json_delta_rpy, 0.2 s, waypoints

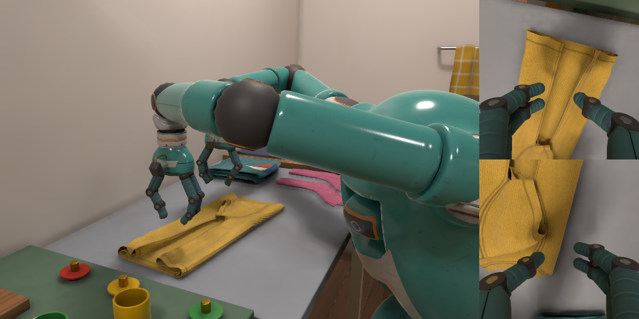R 380 -374 82, 9 -4 -100, 89 -45 10, 38, tips 0 -28 145, 12 27 146, -12 26 146. L 504 -123 92, 1 0 -100, 87 -50 1, 37, tips 0 28 145, 12 -27 147, -12 -27 146. Base. Camera 511 697 425, -17 -95 -26, -98 18 -1

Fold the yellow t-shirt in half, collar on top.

{"right": {"position": {"x": -5.1, "y": -5.9, "z": -1.1}, "rotation": {"roll": 0.0, "pitch": 0.8, "yaw": 8.8}, "thumb": {"thumb_x": 0.0, "thumb_y": -0.1, "thumb_z": 0.0}, "index": {"index_x": 0.0, "index_y": 0.2, "index_z": 0.0}, "middle": {"middle_x": 0.0, "middle_y": 0.0, "middle_z": -0.1}}, "left": {"position": {"x": -27.9, "y": -12.1, "z": 2.1}, "rotation": {"roll": -0.5, "pitch": 0.2, "yaw": 7.3}, "thumb": {"thumb_x": 0.0, "thumb_y": 0.1, "thumb_z": 0.0}, "index": {"index_x": 0.0, "index_y": -0.2, "index_z": 0.0}, "middle": {"middle_x": 0.0, "middle_y": -0.2, "middle_z": 0.0}}}
